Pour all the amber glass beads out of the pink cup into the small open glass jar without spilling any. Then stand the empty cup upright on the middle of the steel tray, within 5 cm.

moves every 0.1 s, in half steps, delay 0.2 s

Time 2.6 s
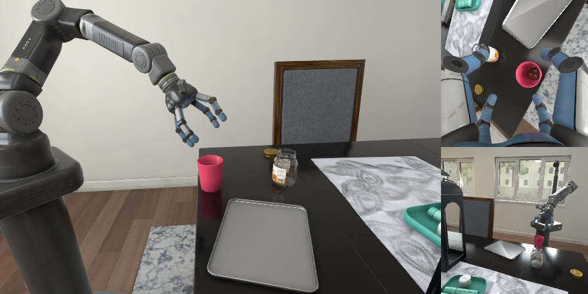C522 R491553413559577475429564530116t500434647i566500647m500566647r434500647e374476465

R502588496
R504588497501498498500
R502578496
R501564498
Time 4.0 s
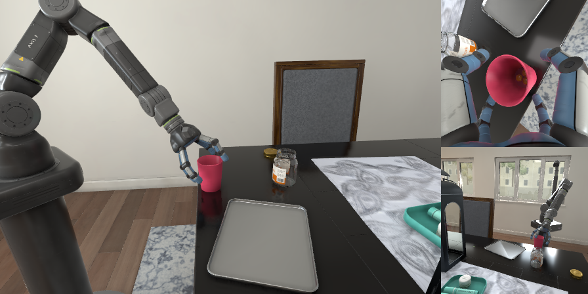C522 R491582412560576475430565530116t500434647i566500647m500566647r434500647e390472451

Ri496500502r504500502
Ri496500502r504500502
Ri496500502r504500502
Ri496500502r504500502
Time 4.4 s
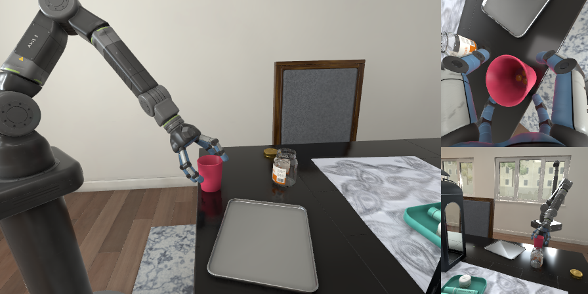C522 R491582412560576475430565530116t500434647i559500649m500566647r440500649e390472451

Ri496500502r504500502
Ri496500502r504500502
Ri495500501r505500501
Ri493500501r507500501
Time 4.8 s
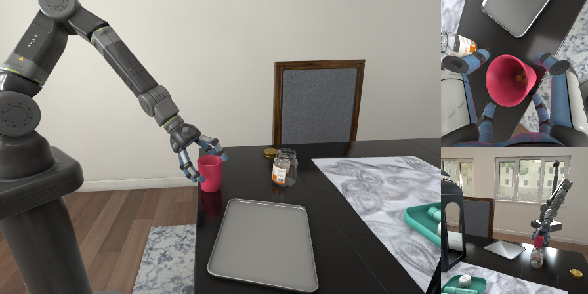C522 R491582412560576475430565530116t500434647i555500651m500566647r445500651e390472451

Ri492500501r508500501
Ri492500500r508500500
Ri492500500r508500500
Ri492500500r508500500
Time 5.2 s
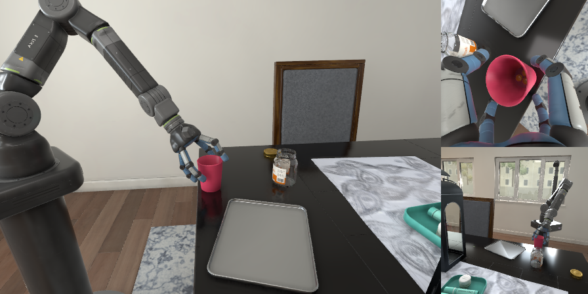C522 R491582412560576475430565530116t500434647i548500652m500566647r452500652e390472451

Ri493500500r507500500
Ri492500500r508500500
Ri492500499r509500499
R500498500i492500499r508500499
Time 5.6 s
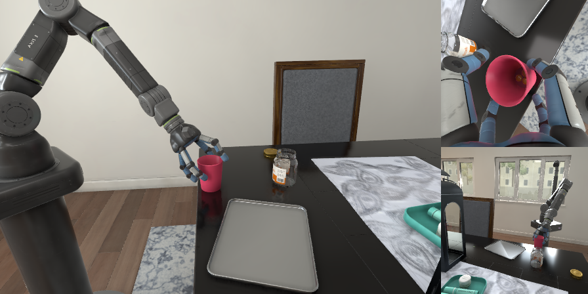C522 R491582412560576475430565530116t500434647i540500653m500566647r460500653e390472451

R505484498496496503500
R514468496490492506500
R529454493482484508500
R542450489475480512500
R559448484472478514500
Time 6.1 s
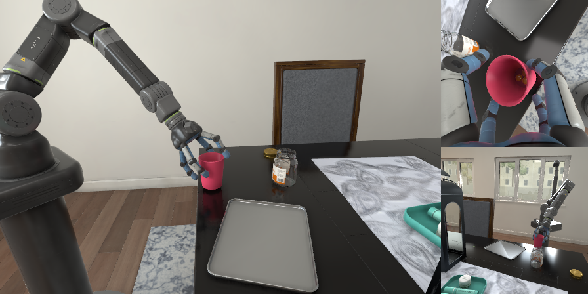C522 R493578411559577474427564525116t500434647i540500653m500566647r460500653e389475456

R570448481468476517500
R581450476468474517500
R589454475469474515500
R594458474469474515500
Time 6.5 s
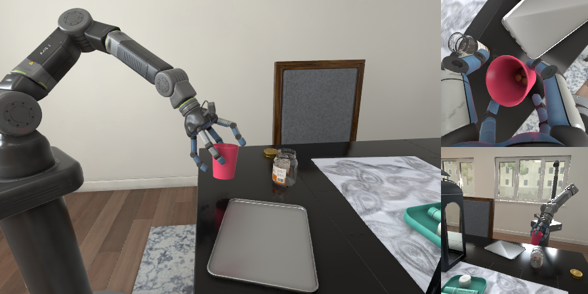C522 R504568408555577469419558502116t500434647i540500653m500566647r460500653e392484465

R595462476469474515500
R596464477467472514500
R596468479469472515500
R590472481469474515500
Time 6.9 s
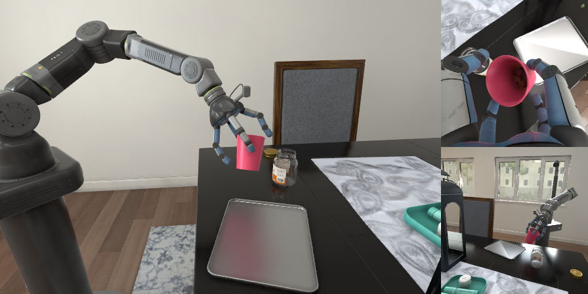C522 R522561403553576462415547477116t500434647i540500653m500566647r460500653e405493463

R582478483469474515500
R572482489469474515500
R563486493469474515500
R548492499470474513500
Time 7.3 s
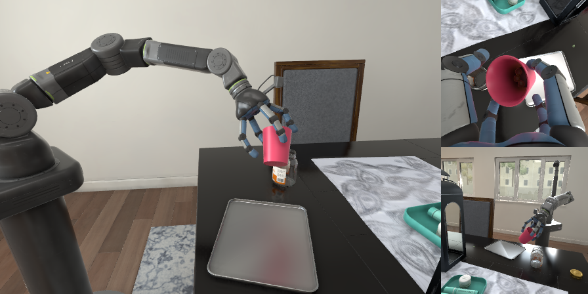C522 R538556399551574456417531454116t500434647i540500653m500566647r460500653e417502456

R533496502474476511500e523532487
R518500505479482509500
R509502505485488508500
hold
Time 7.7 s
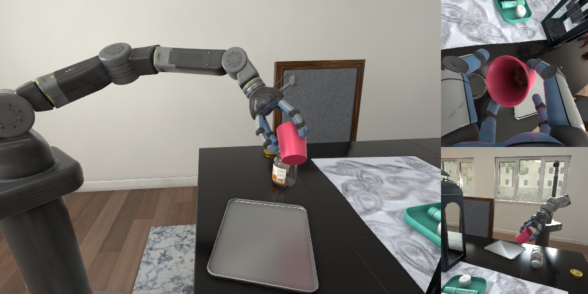C522 R546554398552570451423513437116t500434647i540500653m500566647r460500653e424509450

R502500501497496501500
hold
hold
hold
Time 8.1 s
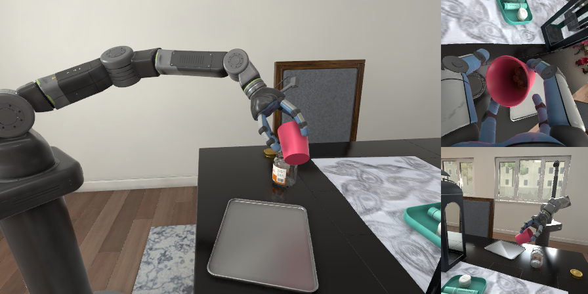C522 R547554399553569450426508433116t500434647i540500653m500566647r460500653e425511451

R501504503493502501500
R501506507485502503500e503532515
R501512514476502503500e504554522
R500512516470502504500e503562524
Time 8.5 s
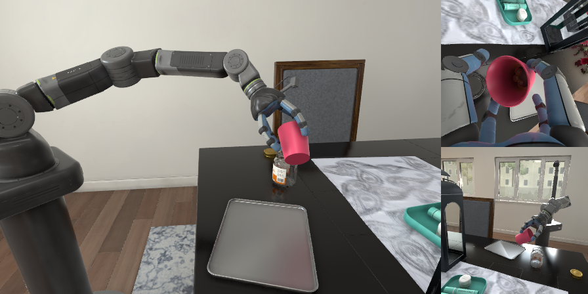C522 R547554399552568448426506433116t500434647i540500653m500566647r460500653e425511451

R500516521466502504500e505572521
R500514521461504504500e506578515
R502516522459504505500e506582510
R502516522457502504500e505580503
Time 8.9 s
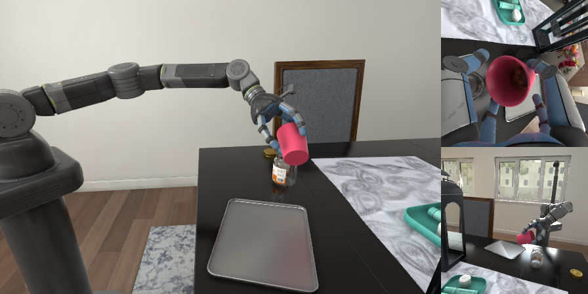C522 R547556402549558435425491435116t500434647i540500653m500566647r460500653e426522455

R503514520460500503500e504576497
R501510519460500503500e504570493
R500508516464500503500
R500506513467500502500
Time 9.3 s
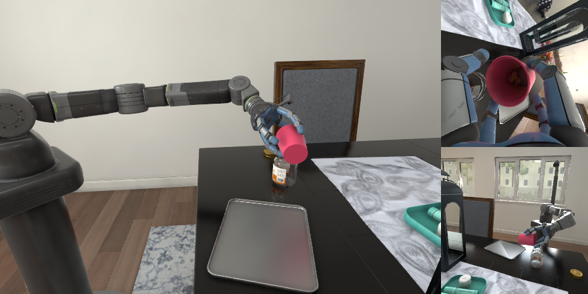C522 R548559405547540421425472440116t500434647i540500653m500566647r460500653e427537456

R501502510474500502500
R501500510478500502500
R502498508481500501500
R501498507484500500500e504522488
